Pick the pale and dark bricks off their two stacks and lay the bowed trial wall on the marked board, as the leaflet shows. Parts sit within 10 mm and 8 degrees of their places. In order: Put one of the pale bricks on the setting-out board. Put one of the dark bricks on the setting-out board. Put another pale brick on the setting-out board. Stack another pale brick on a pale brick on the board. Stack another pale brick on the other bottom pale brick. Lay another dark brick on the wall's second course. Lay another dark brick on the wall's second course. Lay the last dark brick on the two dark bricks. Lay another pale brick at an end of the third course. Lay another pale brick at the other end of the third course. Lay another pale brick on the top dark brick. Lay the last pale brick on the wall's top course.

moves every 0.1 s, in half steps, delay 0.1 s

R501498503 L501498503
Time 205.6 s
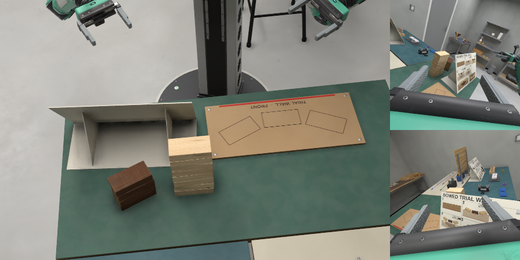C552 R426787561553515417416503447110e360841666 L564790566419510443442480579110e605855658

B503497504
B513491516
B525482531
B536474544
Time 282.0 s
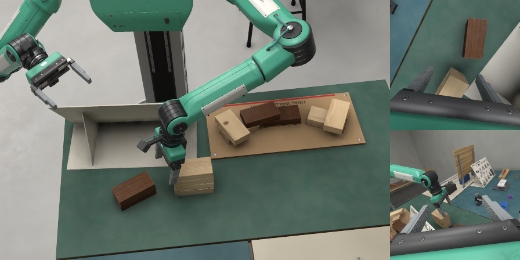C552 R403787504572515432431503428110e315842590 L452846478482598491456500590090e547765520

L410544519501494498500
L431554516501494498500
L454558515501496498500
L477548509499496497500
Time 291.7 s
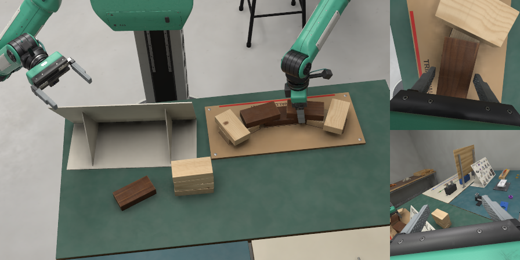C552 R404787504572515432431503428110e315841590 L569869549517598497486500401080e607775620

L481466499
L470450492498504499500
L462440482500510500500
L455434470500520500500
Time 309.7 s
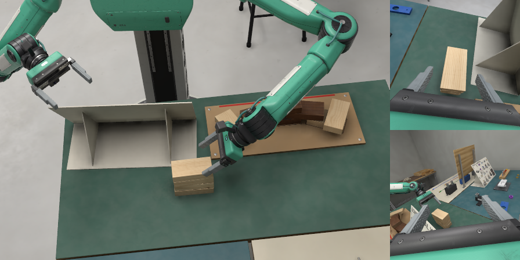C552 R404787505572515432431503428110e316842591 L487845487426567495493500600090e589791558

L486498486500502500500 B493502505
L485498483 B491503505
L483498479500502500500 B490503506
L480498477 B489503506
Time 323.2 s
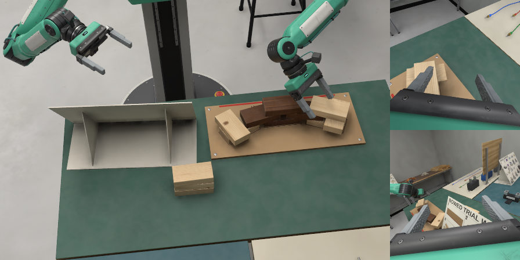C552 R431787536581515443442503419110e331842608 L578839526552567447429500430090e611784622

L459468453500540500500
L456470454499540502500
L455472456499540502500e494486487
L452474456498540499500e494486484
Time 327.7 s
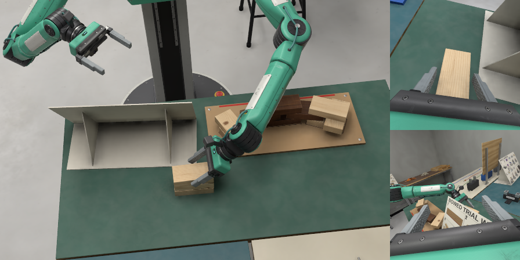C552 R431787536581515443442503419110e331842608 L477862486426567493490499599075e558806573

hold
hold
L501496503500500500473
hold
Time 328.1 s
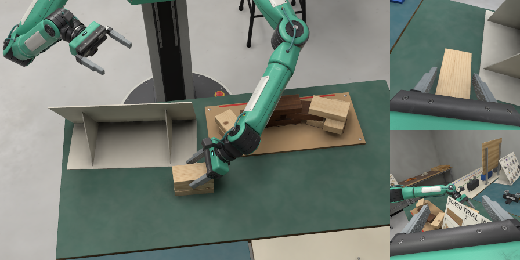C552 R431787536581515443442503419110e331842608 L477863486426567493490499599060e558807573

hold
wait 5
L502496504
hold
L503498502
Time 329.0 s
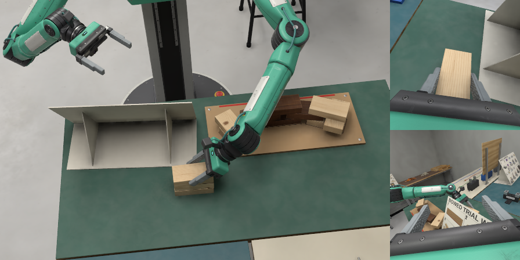C552 R431787536581515443442503419110e331842608 L477863486426567493490499599060e558806573

hold
hold
L504480508
L510464514
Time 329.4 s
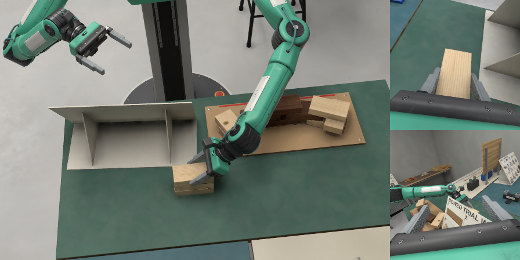C552 R431788536581515443442503419110e331842608 L477863486426567493490499599060e559806573

L525456531498492499500e555472518
L539456550500486500500e582470536
L553458569499484502500e599472554
L561466582501484503500
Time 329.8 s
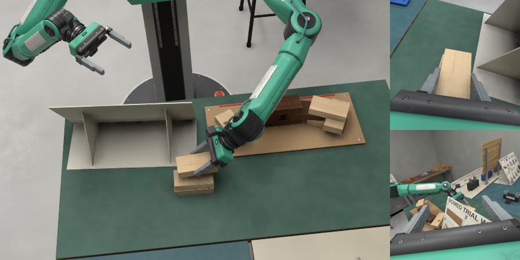C552 R431787536581515443442503418110e331842609 L484853496427567486481500598060e575800580

L567470586502484501500
L566472588502484501500
L566476588500484500500
L566478588500484500500
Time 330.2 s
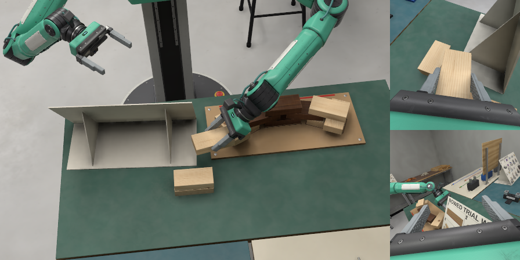C552 R431787536581515443442503418110e331842609 L498848514429567477469500595060e595794598

L566482588500484500500
L565490587502484501500
L557500577502484501500
L547510563500484500500
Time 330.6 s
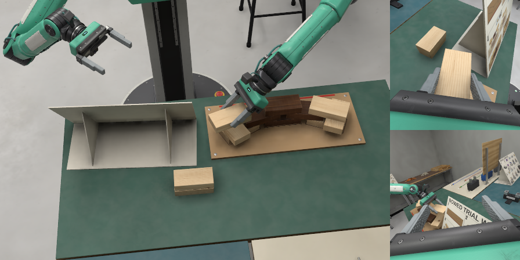C552 R431787536581515443442503418110e331842609 L510846530432567469458500591060e608788618

L529520536500484500500
L513524516500486500500e506496513
L504516505
L499504502
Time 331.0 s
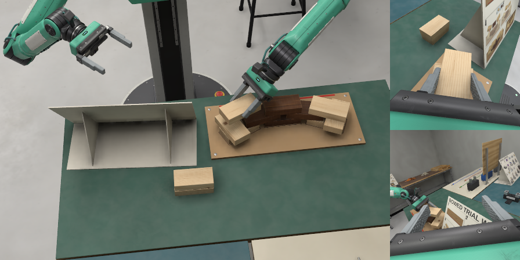C552 R431788536581515443442503419110e331842608 L516850537436567462449500586060e611787624

L499498502
hold
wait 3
L497500501
hold
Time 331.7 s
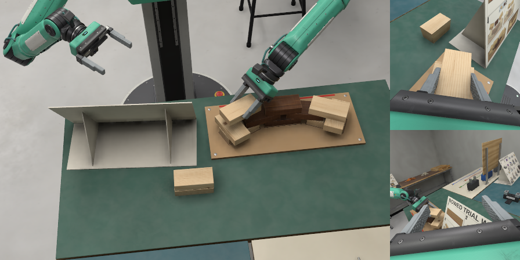C552 R431787536581515443442503418110e331842608 L516850537436567462449500586060e611787623

L499498502500498500500
hold
hold
L499512504
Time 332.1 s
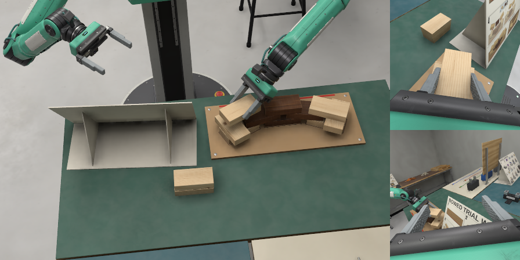C552 R431787536581515443442503419110e331842608 L515850536436567462448500586060e611787623

L498526506500502500500
L498536506
L499536504
L501530503
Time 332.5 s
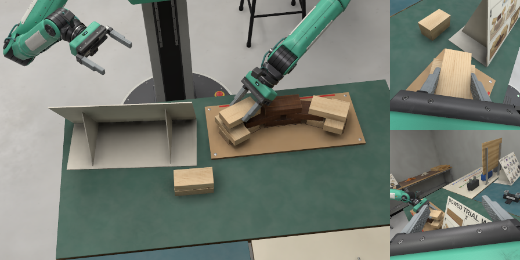C552 R431787536581515443442503419110e331842608 L515856537436567462449500586060e610790623

L499520502
L499508502
L499502502500500500520
hold
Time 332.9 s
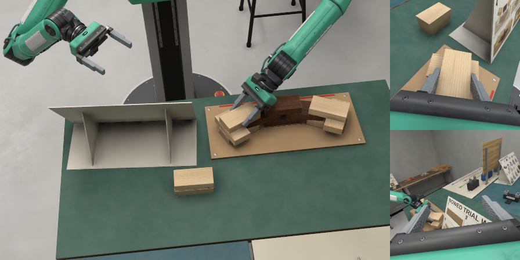C552 R431787536581515443442503419110e331842608 L515860537436567462449500586061e610791622

hold
hold
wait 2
L504482505500500500510
L508464503
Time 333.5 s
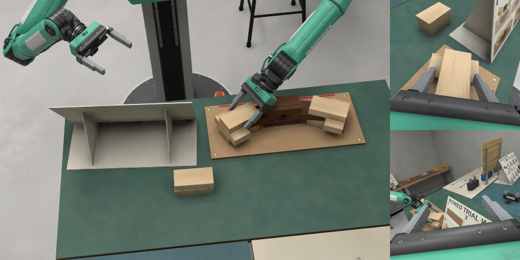C552 R431788536581515443442503419110e331842608 L516859537436567462449499586081e610791623

L498450484500504500500
L483450464500510500500
L465464438500514500500
L451478419499516502500e456512415
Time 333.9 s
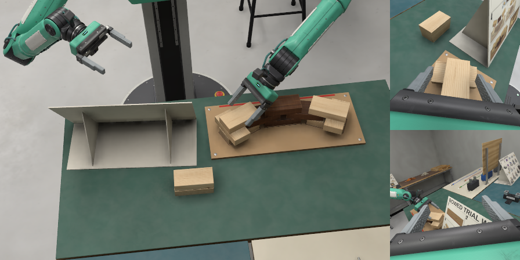C552 R431787536581515443442503419110e331842608 L514851532434567465453499588090e608790617

L444492412499518502500
L446498411498518499500
L448502412498518499500
L451504412499518502500
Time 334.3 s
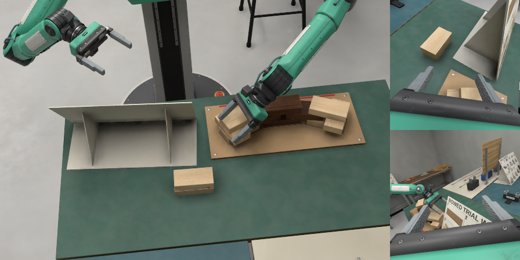C552 R431787536581515443442503419110e331842608 L502850510429566476467499594090e595795598

L449510411499518502500
L451516414498516499500
L454522428498516499500
L460526444497516501500
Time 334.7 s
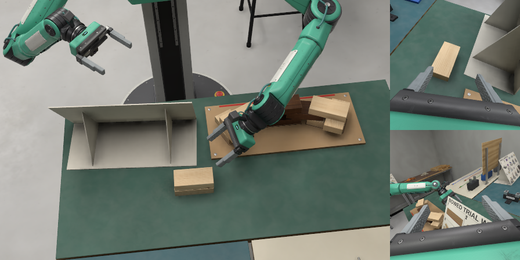C552 R431788536581515443442503419110e331842608 L492853492426566485480499598090e576801581

L470528470499516502500
L479522488500514500500
L491512499
L497504501
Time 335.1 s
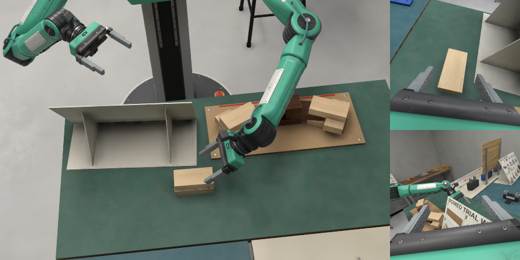C552 R431787536581515443442503419110e331842609 L487858487424565493490499599090e565804576

hold
hold
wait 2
L503498502
hold
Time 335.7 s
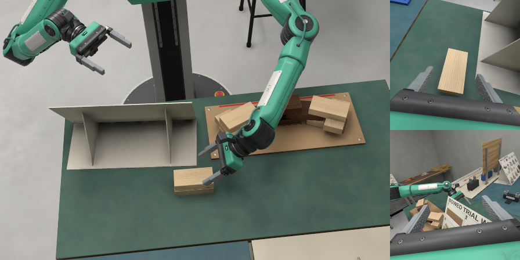C552 R431787536581515443442503419110e331842609 L487858487425565492489499599090e565804576

hold
hold
L491510503500506500500
L480522501497510501500
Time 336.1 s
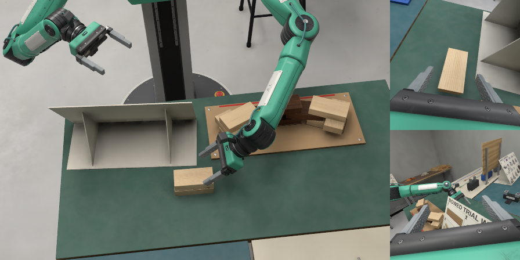C552 R431787536581515443442503419110e331842609 L486859487425565493491500600090e564805575

L468534500499508502500
L467536499500504500493
L470532502
L477526502498500499486
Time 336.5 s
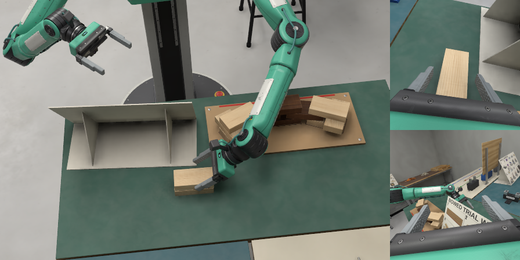C552 R431788536581515443442503419110e331842608 L480867487424565496495500600083e556809573

L484518502
L492508502500500500500
hold
hold
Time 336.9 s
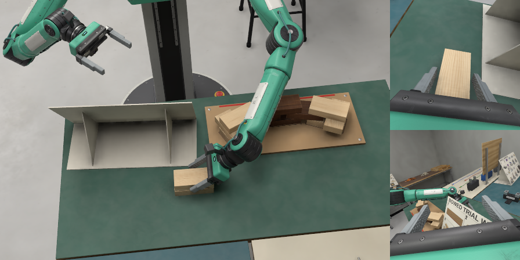C552 R431787536581515443442503419110e331842609 L477870487424565496495500600074e554810572

L501498503500500500474
hold
L501498503
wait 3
L506482506
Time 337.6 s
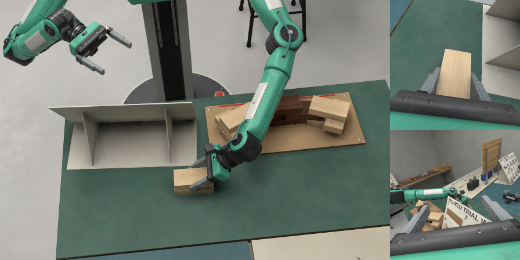C552 R431787536581515443442503419110e331842609 L477870487424565496495500600060e554810572

L513466513
L527452528500498500500
L542450545500494500500e579474529
L555452558499492502500e595470542
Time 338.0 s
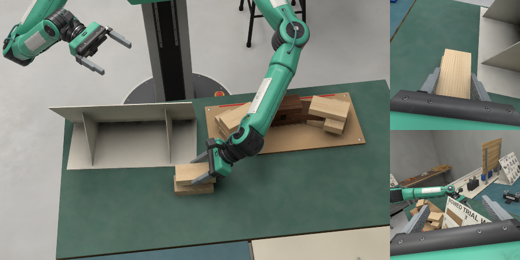C552 R431788536581515443442503418110e331842609 L482862492425566495493500600060e566806576

L564454567499492502500e597472553
L566458571502494501500e588480559
L566462571502494501500e580480561
L568464572502494501500
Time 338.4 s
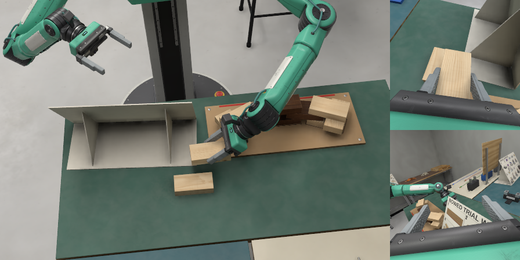C552 R431787536581515443442503418110e331842609 L496853506425565490487500599060e586800590

L568466572502494501500
L569466570500494500500
L569468573500492500500
L569468573502492501500
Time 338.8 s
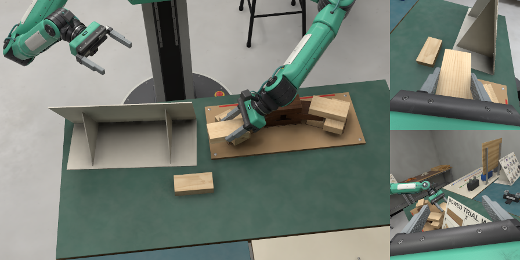C552 R431787536581515443442503418110e331842609 L510846521426566486481500598060e601795606

L568470574502494501500
L569474573500494500500
L569478573500492500500
L564486567500492500500
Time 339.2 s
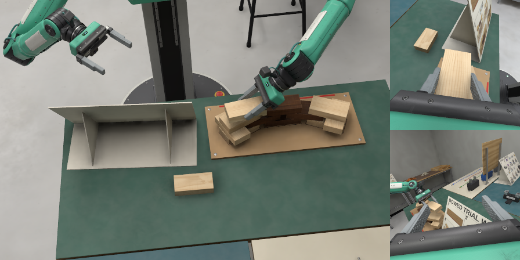C552 R431787536581515443442503418110e331842608 L525841537427565482476500597060e612789626

L551498556502494501500
L533512537502494501500
L517520518500494500500
L506516506
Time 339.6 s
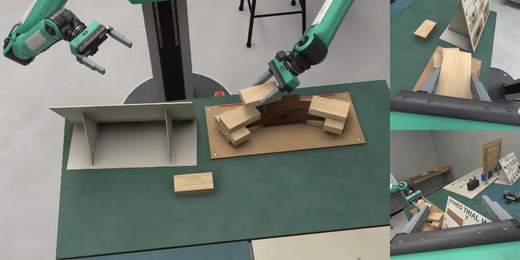C552 R431787536581515443442503419110e331842608 L532843545427565478471499596060e615787637

L501504503500498500500
L499498502
hold
hold
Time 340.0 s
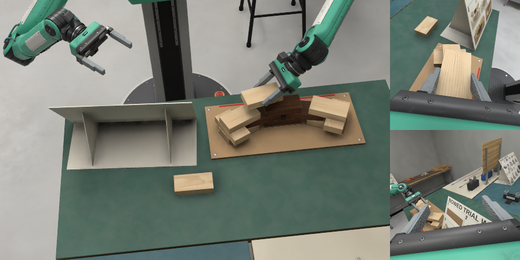C552 R431787536581515443442503418110e331842608 L533844545428565478470499595060e615787638

hold
L497498501
hold
L497498501
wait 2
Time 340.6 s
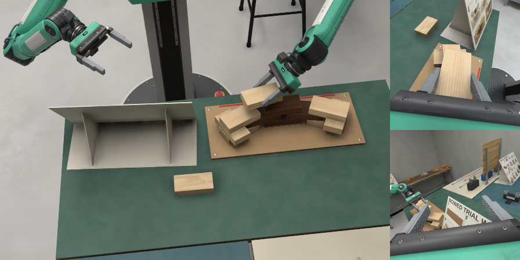C552 R431787536581515443442503419110e331842608 L532844545428565478470499595060e615787637

hold
L498510503
L497524505
L497534505e497506491
L498536503
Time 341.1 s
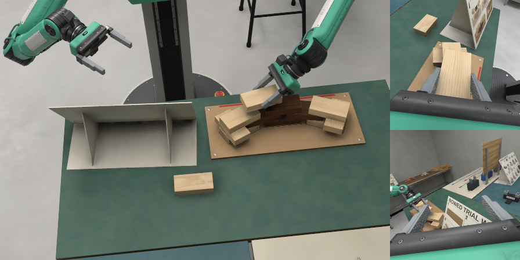C552 R431787536581515443442503419110e331842608 L532849545427565478470499595060e615788636

L499528502
L499520504498500499500
L501510503
L499504502500500500520
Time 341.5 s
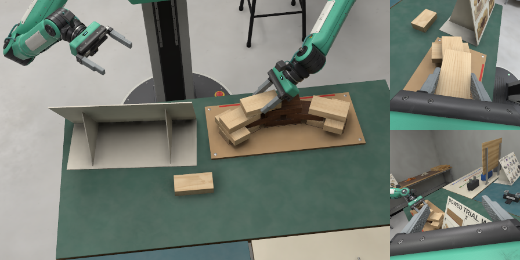C552 R431787536581515443442503419110e331842609 L532854545428565477470500595060e614789636

hold
hold
hold
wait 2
L505482503500500500510
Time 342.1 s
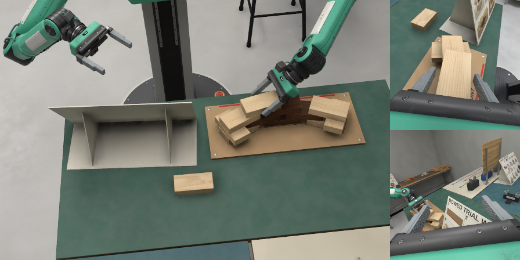C552 R431787536581515443442503419110e331842609 L532854545427565478470500595080e614789636

L507464500
L496450485500502500500
L476450467500506500500
L456462444498508499500
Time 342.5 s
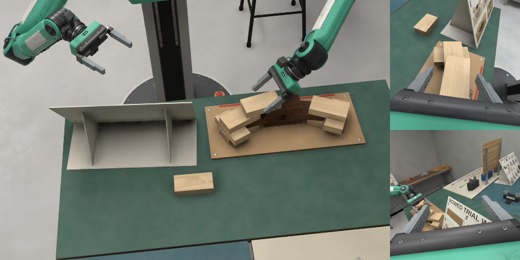C552 R431787537581515443442503419110e331842609 L531845542427565479472500596090e614788633

L441480429498508499500
L435496425500508500500
L435504425500508500500e452520403
L436510426500508500500e446516404
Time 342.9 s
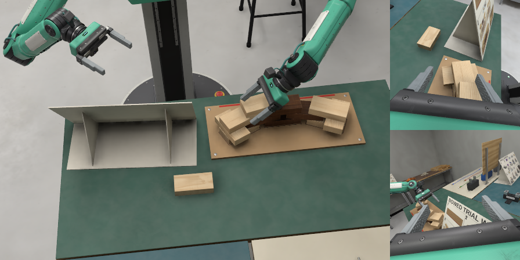C552 R431787536581515443442503419110e331842608 L517844524426565484479500598090e606792614

L437514424499506497500e440520409
L441520427499506497500e436524416
L441524427498506499500e430522417
L442528428498506499500e426526424
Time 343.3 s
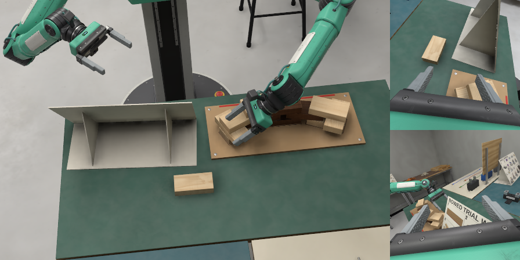C552 R431788536581515443442503419110e331842608 L504849507426566488484500599090e593797596

L444530429498506499500e419526427
L444536429500508500500
L449540432498508499500
L453544444499506497500
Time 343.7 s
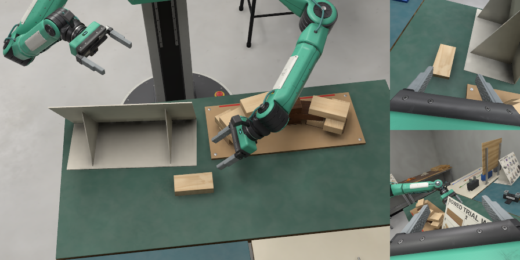C552 R431787536581515443442503419110e331842608 L494856494425566493490500599090e575802581

L458544458499506497500
L471536476498506499500
L481528489498506499500
L491514499
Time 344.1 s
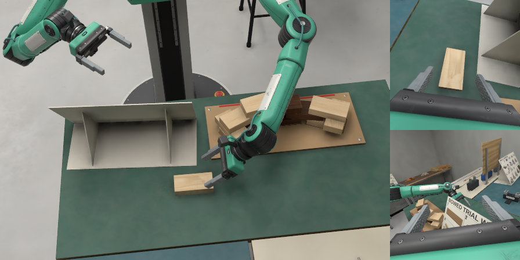C552 R431787536581515443442503419110e331842608 L487864487426567496495500600090e562806574

hold
hold
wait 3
L503498502
hold
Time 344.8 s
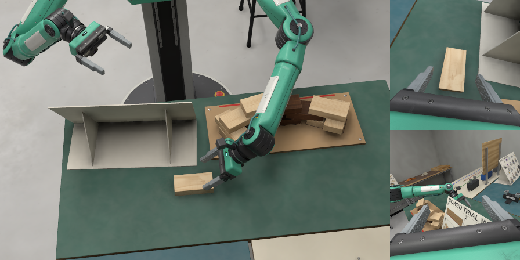C552 R431788536581515443442503419110e331842609 L487865487426567496495500600090e561806574

hold
hold
L487512501
L476526500
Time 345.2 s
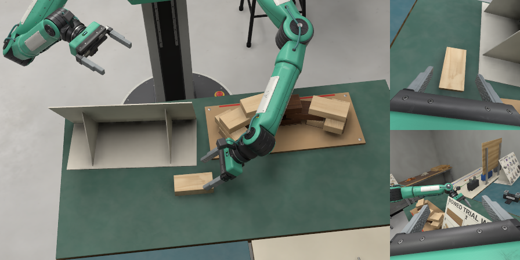C552 R431787536581515443442503419110e331842609 L487865487426567496495500600090e560807574

L466536501
L467536499500498500493
L468534500
L476528500500500500491
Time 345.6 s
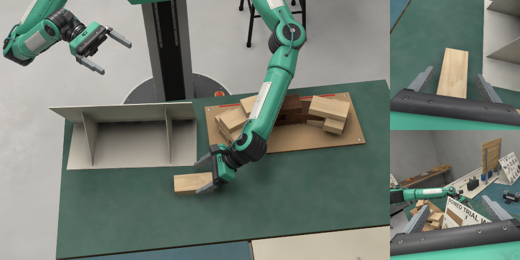C552 R431788536581515443442503419110e331842608 L480873486426567496494500600083e553811572

L484518502
L491508503
hold
hold
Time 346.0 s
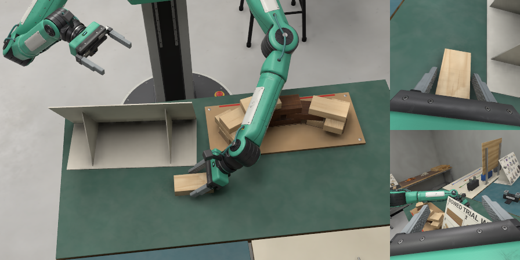C552 R431787536581515443442503419110e331842609 L477876486426567496495500600074e550812572

hold
L503498502500500500474
hold
hold
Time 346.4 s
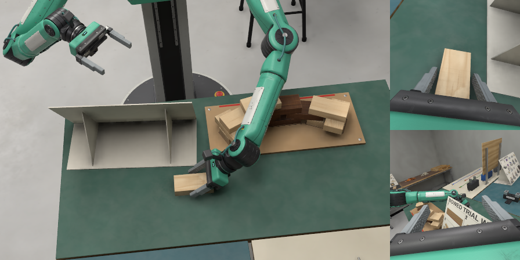C552 R431787536581515443442503419110e331842609 L477876486426567496495499600060e550812572

hold
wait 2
L502482504
L509466504500498500500
L519456503500490500500
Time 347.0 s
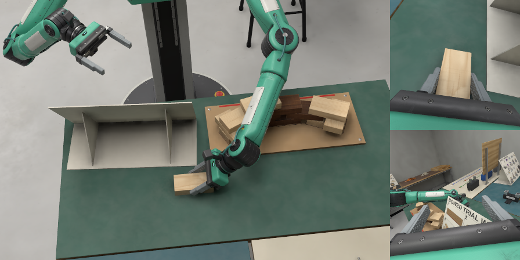C552 R431788536581515443442503419110e331842609 L477874486426567496494499600060e553811572

L526454505499482502500
L532454507498472499500
L536456507501464498500
L539460510501462498500
